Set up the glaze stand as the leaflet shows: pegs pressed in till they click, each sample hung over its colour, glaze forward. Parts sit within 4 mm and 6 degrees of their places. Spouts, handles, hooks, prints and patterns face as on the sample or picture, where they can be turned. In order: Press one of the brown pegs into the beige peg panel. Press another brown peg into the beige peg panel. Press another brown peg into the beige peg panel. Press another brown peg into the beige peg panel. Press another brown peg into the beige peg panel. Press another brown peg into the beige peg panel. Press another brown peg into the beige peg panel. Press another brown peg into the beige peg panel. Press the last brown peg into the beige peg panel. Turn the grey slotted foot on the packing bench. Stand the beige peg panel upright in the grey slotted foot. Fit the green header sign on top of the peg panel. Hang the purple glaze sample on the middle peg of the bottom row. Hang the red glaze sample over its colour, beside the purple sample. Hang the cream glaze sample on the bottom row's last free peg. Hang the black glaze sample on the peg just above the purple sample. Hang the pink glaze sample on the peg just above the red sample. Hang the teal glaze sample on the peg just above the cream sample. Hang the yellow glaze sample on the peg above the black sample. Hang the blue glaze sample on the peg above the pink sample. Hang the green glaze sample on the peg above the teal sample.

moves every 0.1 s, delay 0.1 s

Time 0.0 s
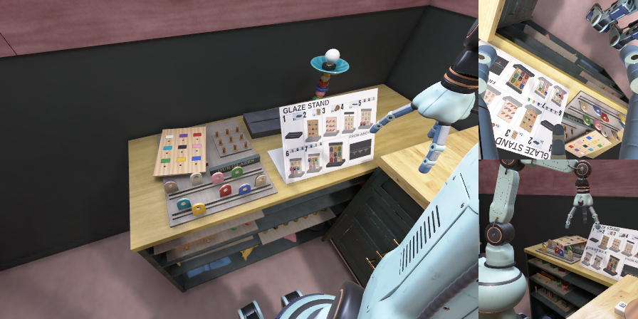C548 R603588343499600501408500462142t500418647i571541647m429541647e552509275

hold
B505500500
B518500500
B533500500
B546500500
B549500500
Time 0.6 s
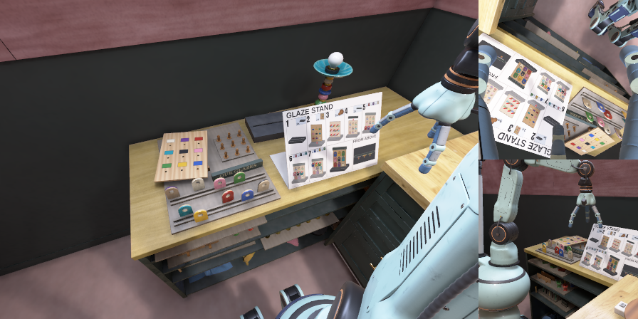C548 R603588343499600501408500461142t500418647i571541647m429541647e553509273

B545500500
B534500500
B517500500
hold
hold
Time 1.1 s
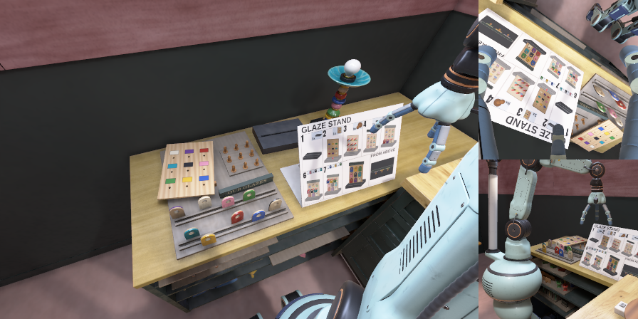C549 R603588342499600500408500461142t500418647i571541647m429541647e553509273

hold
hold
hold
hold
hold
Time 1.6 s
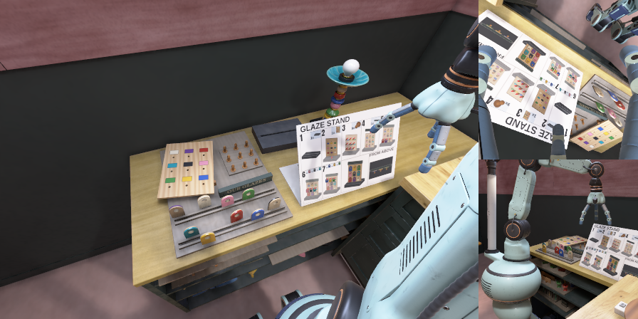C548 R603588343499600501408500461142t500418647i571541647m429541647e552509274

hold
B502498500
B504497500
B504497500
B503498500
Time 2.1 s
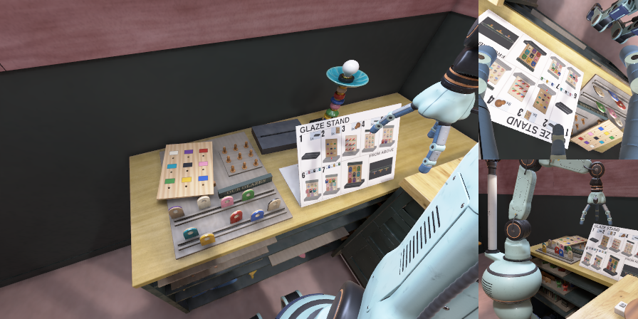C548 R603588343499600501408500461142t500418647i571541647m429541647e552509274

hold
hold
hold
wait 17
B500501500
B500504499
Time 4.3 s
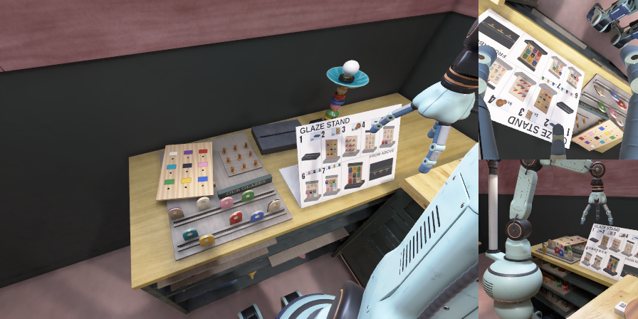C548 R603588343499600501408500461142t500418647i571541647m429541647e552509275

B500509498
B500515498
B501520497
B501525496
B501529496
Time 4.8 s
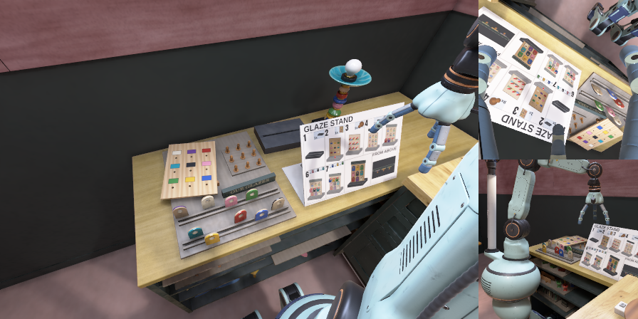C548 R603588343499600501408499461142t500418647i571541647m429541647e552509275

B500532495
B500533495
B501535494
B501536494
B501536494
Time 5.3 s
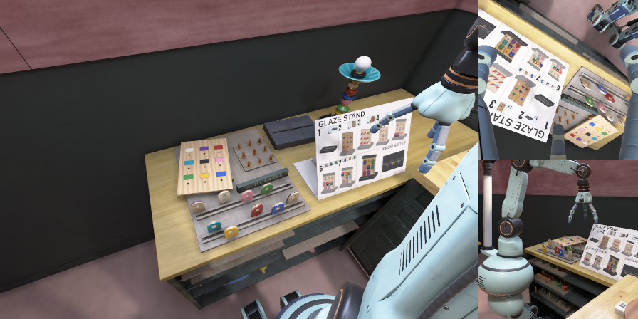C548 R603588343499600501408500461142t500418647i571541647m429541647e552509275

B501535495
B501532495
B501530495
B501527496
B500523497
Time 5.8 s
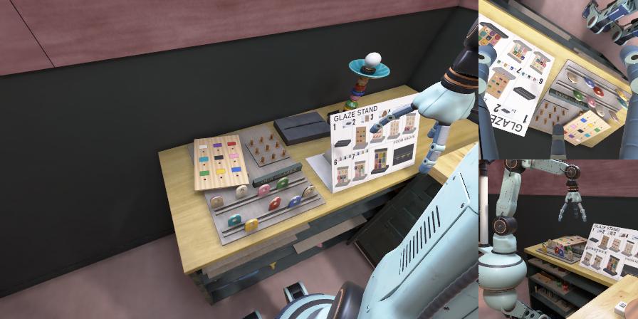C548 R603588343499600501408500461142t500418647i571541647m429541647e552509275

B500517497
B500512498
B500507499
hold
hold
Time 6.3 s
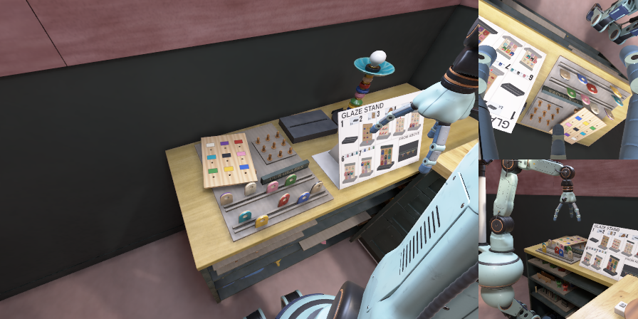C548 R603588343499600501408500461142t500418647i571541647m429541647e552509275

hold
R494507507500497500500t500509500i492495500m508495500
R485514514499493500500t500512500i490494500m510494500
R476522521499489499500t500511500i490495500m510495500
R470528527499486499500t500508499i491495499m509495499
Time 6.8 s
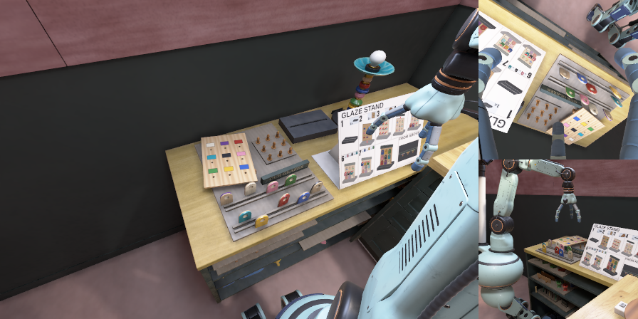C548 R600591346499600500410499457132t500426647i564537647m436537647e553509276

R464532530499485499500t500506500i491495500m509495500
R459534531500485500500t500505500i491494500m509494500
R456533530501488500500t500506500i490494500m510494500
R456532530501491500500t500507500i490494500m510494500
R457532532502494501500t500508500i490495500m510495500
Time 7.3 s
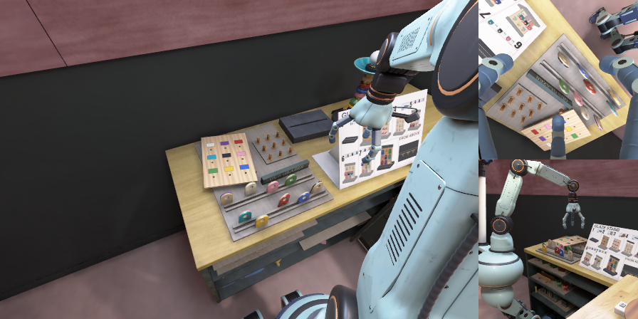C548 R580608361501600499424500436103t500437647i550529647m450529647e552513286

R459532535503496501500t500508500i490494500m510494500
R460533536503494501500t500508500i490494500m510494500
R460534536503491500500t500508500i490494500m510494500
R460534535504488499500t500508500i489494500m511494500
R459534534504486498500t500511500i489494500m511494500
